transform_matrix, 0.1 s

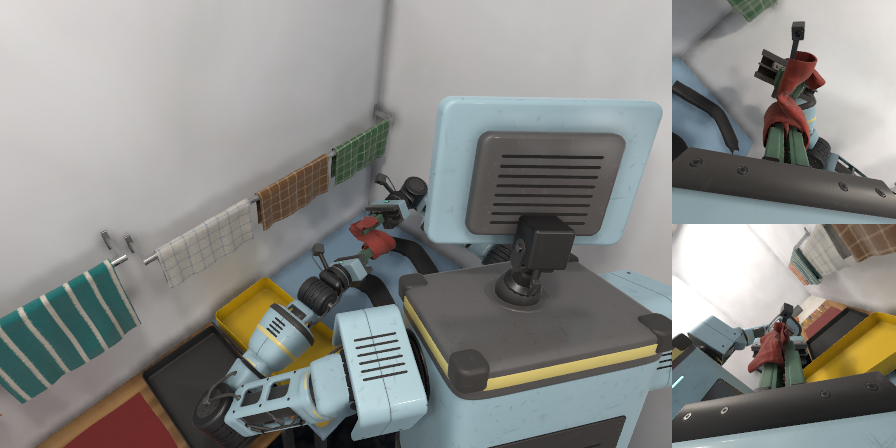R 463 146 339, -55 83 0, 70 46 -54, 5. L 425 127 306, 59 -81 -1, -57 -43 70, 4. Base. Camera -265 391 1099, 70 -17 -70, -21 -98 2
right matrix: 0.449 0.704 -0.551 0.463 0.301 0.462 0.835 0.146 0.841 -0.540 -0.005 0.339; gripper: 0.005
left matrix: 0.568 -0.574 0.590 0.425 0.409 -0.426 -0.807 0.127 0.714 0.700 -0.007 0.306; gripper: 0.004
base: 0.000 0.000 0.000

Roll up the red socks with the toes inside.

right matrix: 0.519 0.653 -0.551 0.468 0.350 0.426 0.834 0.146 0.780 -0.626 -0.007 0.331
left matrix: 0.612 -0.535 0.583 0.423 0.436 -0.387 -0.813 0.127 0.660 0.751 -0.004 0.306
